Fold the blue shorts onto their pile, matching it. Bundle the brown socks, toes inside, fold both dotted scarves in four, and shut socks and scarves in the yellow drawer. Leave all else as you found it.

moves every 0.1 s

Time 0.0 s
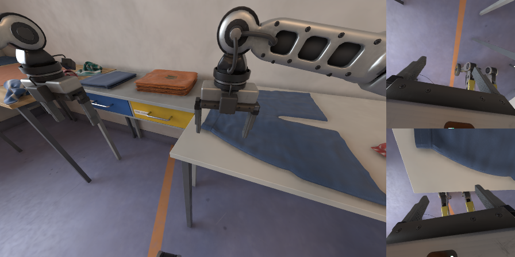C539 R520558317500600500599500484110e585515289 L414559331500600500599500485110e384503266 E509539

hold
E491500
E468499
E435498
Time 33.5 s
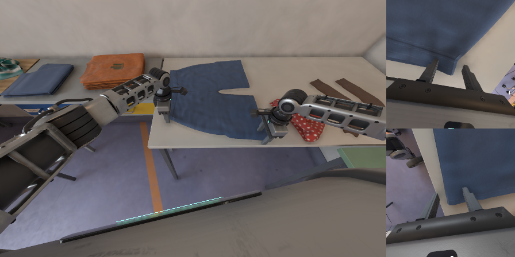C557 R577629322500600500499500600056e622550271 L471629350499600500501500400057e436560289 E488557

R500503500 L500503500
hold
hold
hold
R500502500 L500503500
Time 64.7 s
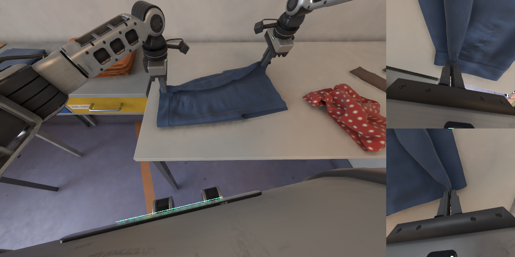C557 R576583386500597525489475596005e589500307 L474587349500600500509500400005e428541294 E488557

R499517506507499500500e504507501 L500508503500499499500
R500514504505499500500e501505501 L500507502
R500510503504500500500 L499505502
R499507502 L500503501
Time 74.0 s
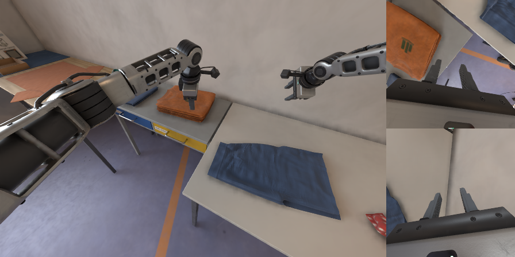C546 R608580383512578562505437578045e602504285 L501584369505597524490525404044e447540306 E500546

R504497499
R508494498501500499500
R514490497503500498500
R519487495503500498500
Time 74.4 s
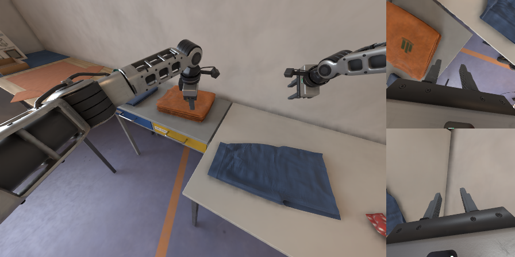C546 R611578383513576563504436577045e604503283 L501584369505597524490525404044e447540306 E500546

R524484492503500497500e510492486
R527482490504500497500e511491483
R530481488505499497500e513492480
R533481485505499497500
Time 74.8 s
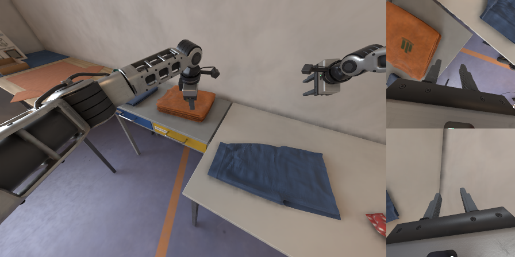C546 R621571379515573567501432573045e609500276 L501584369505597524490525404044e447540306 E500546

R533481482506499497500
R532483479506499497500e517495471
R531485478507499497500
R528488477507498498500
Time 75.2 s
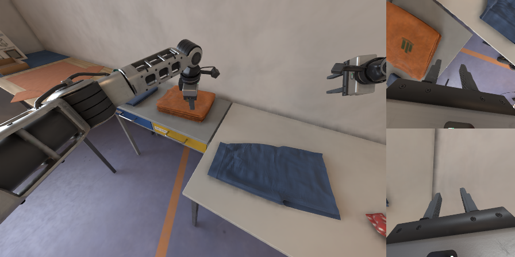C546 R635563371517566574497426567045e617498264 L501584369505597524490525404044e447540306 E500546

R524493476507498499500e519508466
R519498476507497499500e516510467
R511503477507496500500
R505509479507496501500
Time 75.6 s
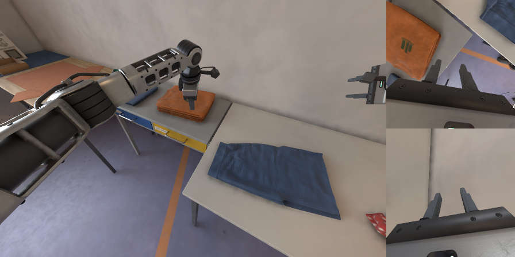C546 R645561359514556582493418557045e625504249 L501584369505597524490524404044e447540306 E500546

R501514481506496502500
R496522483502497504500e513533476
R491531484498498506500e510535481
R487539485494498507500e507536486
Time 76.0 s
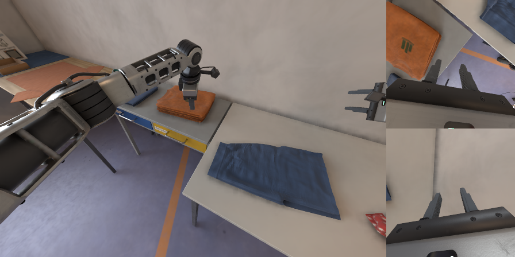C546 R643570352507553584495416554045e630516238 L501584369505597524490525404044e447540306 E500546

R482547486489498508500e505539492
R476552488484497508500
R469553489481496508500e500541507
R462551489480494508500e497538512
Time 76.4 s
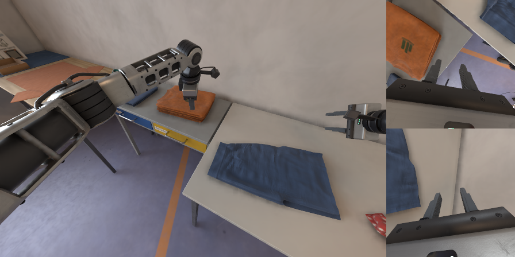C546 R633592346497570571501429570045e631534238 L501584369505597524490525404044e447540306 E500546

R454544492479492507500e494535519
R449538493479489505500e491533524
R447528497481487503500e488529529
R446521498483485501500e486525532
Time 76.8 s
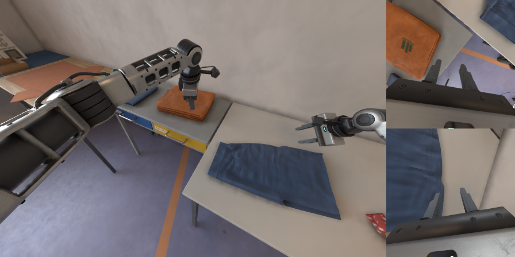C546 R611609343481587546494453588045e627548248 L501584369505597524490525404044e447540306 E500546

R447513500485484499500e485518534
R449506501486483497500e483514535
R453499502488482495500e482509535
R457495502490482493500e481505534
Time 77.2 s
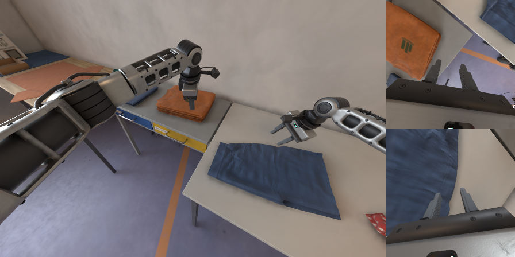C546 R589612344477595521469472591045e620555262 L501584369505597524490525404044e447540306 E500546

R462492502492482492500e481502532
R467489502493483491500e481499530
R473487503495485491500e482496528
R477487503496487492500e484495523
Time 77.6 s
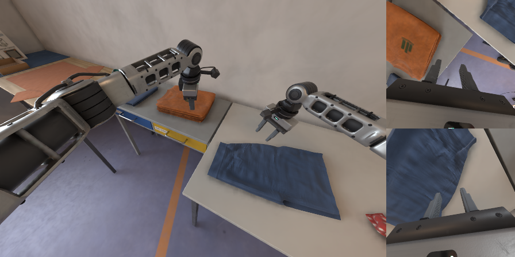C546 R575607345487599506444487582045e612554276 L501584369505597524490525404044e447540306 E500546

R481487502497489492500e485494521
R486488502497491493500
R489489502498493494500
R492492501499495495500
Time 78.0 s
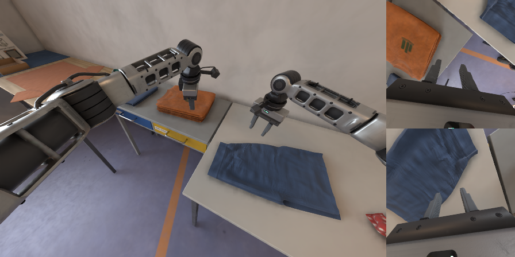C546 R568602346497600501432497574045e606552283 L501584369505597524490525404044e447540306 E500546

R495494501499497497500
R497497500499498499500
hold
R500500500
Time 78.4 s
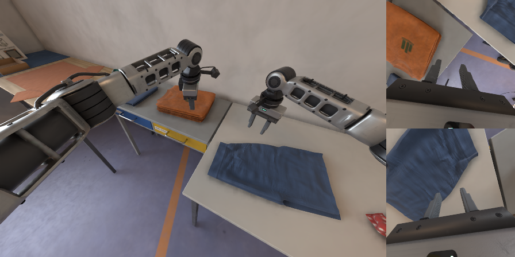C546 R567600346500600500430500571045e605551285 L501584369505597524490525404044e447540306 E500546

hold
hold
R498501501 L501502495499497500500
R496501501500498500500 L502504489499494499503
R493502501500497500500 L503506482498490499500
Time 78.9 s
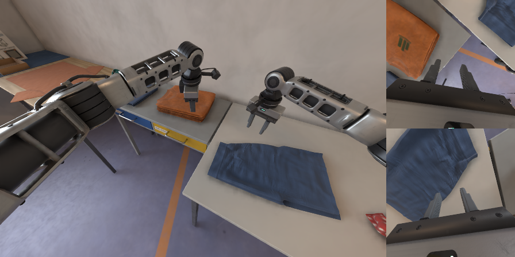C546 R566601346500600500428500570045e604551285 L502585366504597523496524403047e446541306 E500546

R491502501500496500503 L504508476497487499500
R490503501500495500500 L505511472497484499500
R489504501500495500500 L505513471497482498503
R488505502501494500500 L506513471496482498500
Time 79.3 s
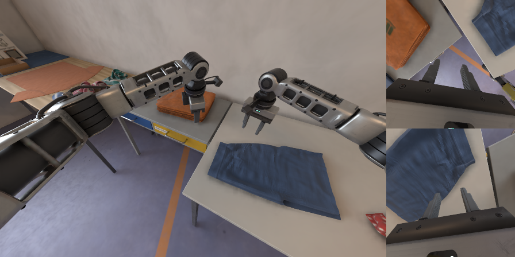C546 R561602347500600500424500565048e602552287 L504590354501598520520519404050e443546305 E500546

R488506502501494500504 L507513472496482498500
R489507502500495500500 L507514473496482499500
R488507502500495500500 L506514474496481499503
R488508502500494500500 L506514475496481498500
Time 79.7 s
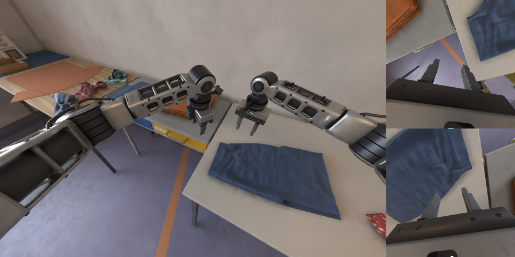C546 R556605348500600500418500558052e599554289 L507596342499599514547513413053e443552303 E500546

R488509501500494500503 L507515476496482498500
R489509502500495500500 L507515478496482498500e503511496
R489509502500495500500 L507515479496482498504
R488509502500495500500 L507516480496482499500
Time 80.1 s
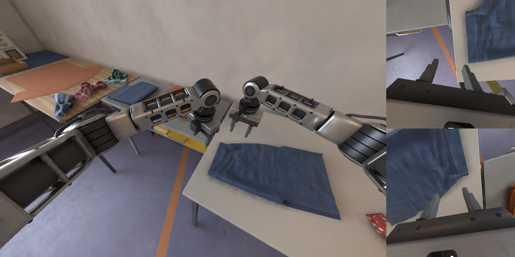C546 R552609348500600500415500552055e595555291 L509602334499600509566508425057e444558301 E500546

R488510502500494500504 L508516481496482499500
R488510503500494500500 L508515483496482498500
R488510503500495500500 L508516484496482498503
R488510503500495500500 L508517486497482499500
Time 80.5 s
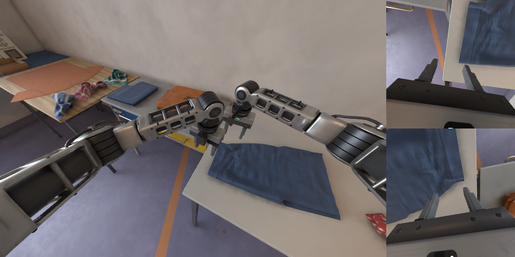C546 R546613350500600500410500544059e591557293 L513610325499600502586502449060e447564298 E500546

R488510503500495500500 L508517487497483499500
R488511503 L508517488498490499500
R488513502 L508517490
R489514502 L508518491
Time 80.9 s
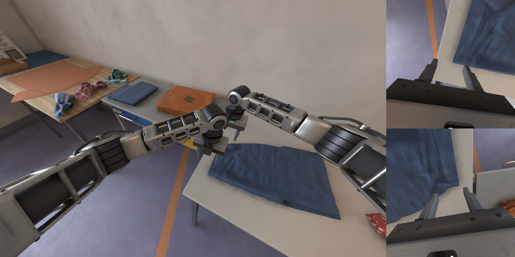C546 R541619351500600499409500540059e586559294 L517617321500600500592500460060e449570295 E500546

R488515503 L507518491
R489514503 L506517493
R491512502 L505514495
R494509502 L504511496
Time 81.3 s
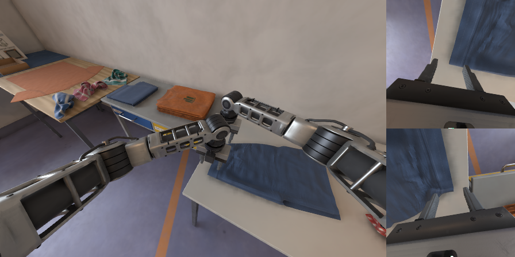C546 R536624352500600500409500541059e581561295 L519624318500600500591500459060e451573293 E500546

R496506501 L503507498
hold
R499501500 L500501500
hold
hold
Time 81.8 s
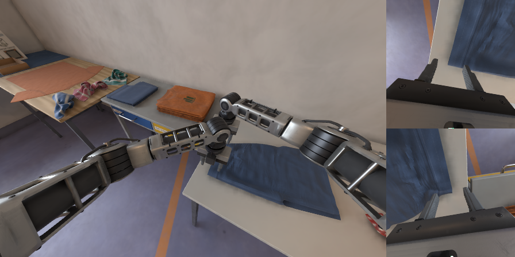C546 R535626352500600500409500541059e579562295 L520626318500600500591500459060e452573292 E500546

R500502499 L500503500
R500505497 L501505499
R500509495 L502509498
R500512494 L503511499
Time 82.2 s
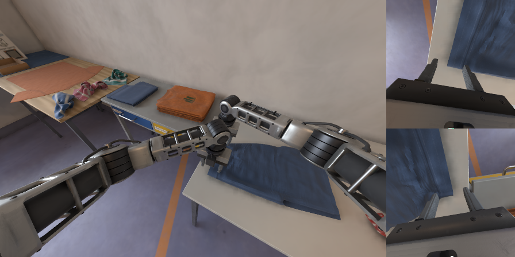C546 R535628351500600500409500541059e580563295 L520628317500600500591500459060e452574292 E500546

R500513495 L503513499
R500513496 L502513499
R500513497 L501513499
R500512498 L501512500
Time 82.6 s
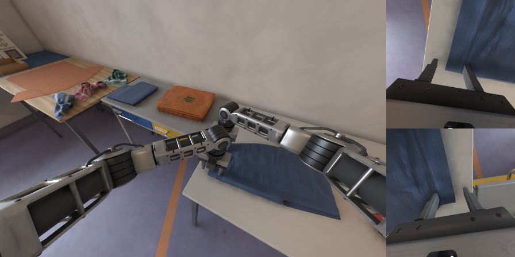C546 R535634349500600500409500541059e579566293 L521634317500600500591500459060e454576290 E500546

R500509499 L500510500
R500507500 L500507500
R500505500 L500505500
R500504500 L500504500
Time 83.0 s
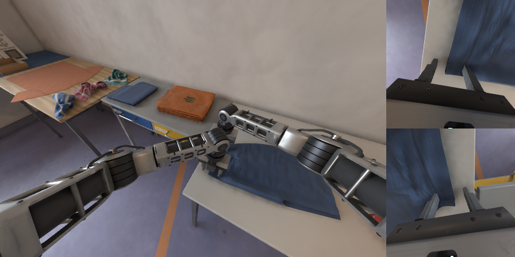C546 R535636349500600500409500541059e579567293 L521636317500600500591500459060e454577290 E500546

hold
hold
R501503499499499498500 L500503500499500498500
R502503499498499496497 L500504499497500496496
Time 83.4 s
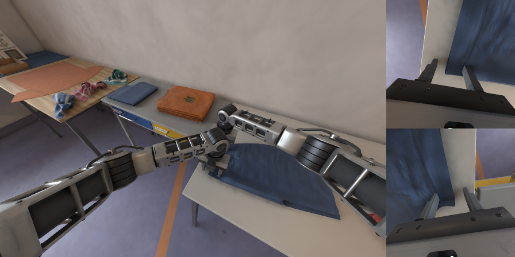C546 R535637349502600499408503540058e578567294 L521637317503600499591497459057e454577289 E500546

R502503499497500495500 L500504499497499495500
R501503499497500495494 L500503500497499496494
R501503499498500496500 L500503500498500497500
R501503500499500498493 L499503500499500498493
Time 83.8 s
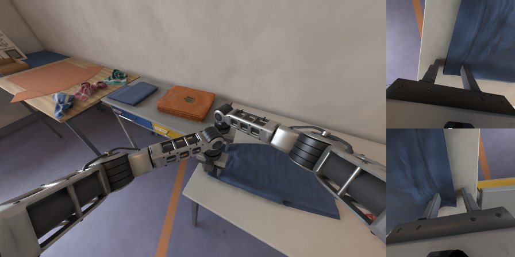C546 R536637349509599495409510540043e574566295 L522637317509599496591490460043e452578289 E500546

R501502500499500498500 L499502500499500498500
R500502500499500498493 L498503500498500499493
R500503500499500498500 L498503500498500499500e497499502
R499503500499500499490 L498503500499500499490
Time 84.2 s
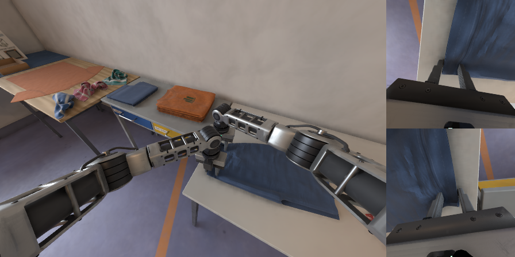C546 R536637349512599494409513540027e572566296 L522637317512599494591486460027e450578289 E500546

R499503500499500499490 L499503500499500499490
R500503500499500499493 L498503500499500500493
hold
R501503500500500500492 L497504501500500501492
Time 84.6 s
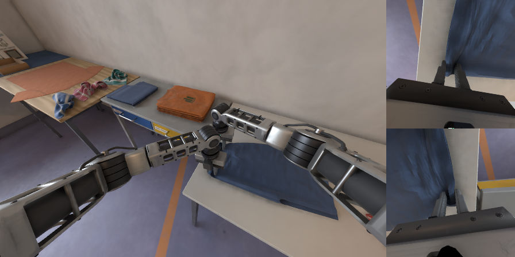C546 R536637349513599493409515539021e570565296 L522637317514599493590484460020e450578289 E500546

hold
R502504500499501500493 L497504501500499501495
R502504499499501499500
R502505500499500499494 L497504500499500501500
